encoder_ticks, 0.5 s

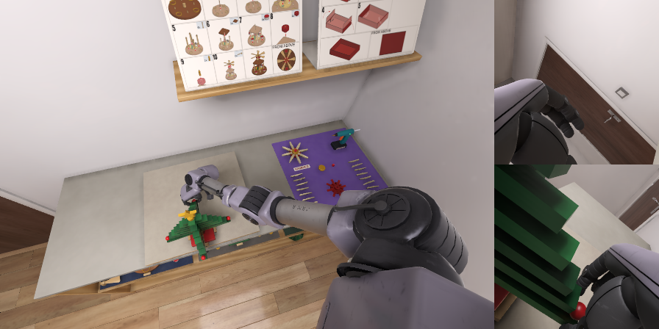R joints 36 5 35 40 -51 -68, 594 -240 98, 0 0 -100, 70 71 0, 14, tips 15 24 125, 22 61 125, 5 45 63, -12 43 56, -28 40 51. L joints -14 9 135 0 -40 0, 477 294 444, 68 8 -72, -73 12 -67, 42, tips 15 -18 124, 23 -76 125, 5 -75 125, -13 -76 122, -34 -76 109. Torso joints 745. Base. Head -60 58. Camera 194 -60 994, 27 -47 -84, -87 -50 0
2456,2103,2445,2508,1470,1276,14,15,24,125,22,61,125,5,45,63,-12,43,56,-28,40,51,1887,2146,3581,2047,1589,2050,42,15,-18,124,23,-76,125,5,-75,125,-13,-76,122,-34,-76,109,745,0,0,2048,1363,2704

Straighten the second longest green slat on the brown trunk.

2475,2101,2416,2520,1475,1251,0,17,44,119,21,52,122,5,45,65,-12,42,57,-28,40,52,1888,2148,3580,2046,1589,2052,42,15,-18,124,23,-75,125,5,-75,125,-14,-76,122,-34,-76,109,745,0,0,2048,1363,2704
